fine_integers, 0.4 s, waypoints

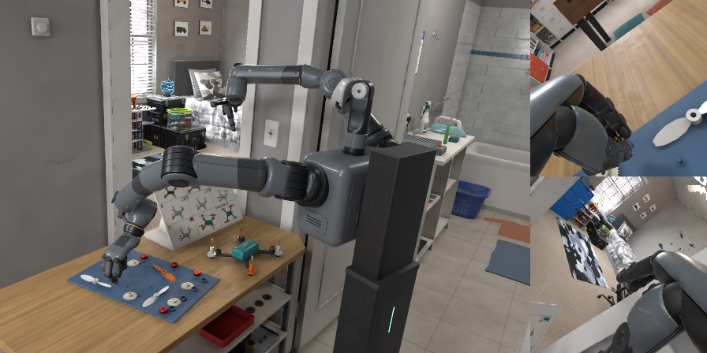R 685 -26 470, 24 -36 -90, 86 -36 37, 96, tips 17 -13 122, 29 106 123, 6 107 125, -18 107 121. L 469 551 63, 2 1 -100, 38 -92 -1, 4, tips 16 -36 123, 24 -55 124, 6 -59 124, -13 -40 62. Base. Camera -689 1024 828, 70 -64 -32, -65 -75 8
68528,-2581,47008,22767,14473,157,9600,1687,-1272,12193,2906,10599,12348,560,10703,12460,-1797,10682,12107,46880,55095,6301,-30709,-6137,-336,438,1650,-3632,12318,2422,-5513,12435,560,-5927,12449,-1322,-4036,6169,0,0,0

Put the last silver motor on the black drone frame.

68551,-2653,47075,22769,14476,165,9600,1682,-1267,12195,2905,10594,12351,560,10697,12462,-1797,10676,12109,47471,46631,11301,-30023,-9059,-409,0,1749,-4604,11980,2428,-5095,12286,560,-5406,12180,-1324,-4135,5784,4,0,-6
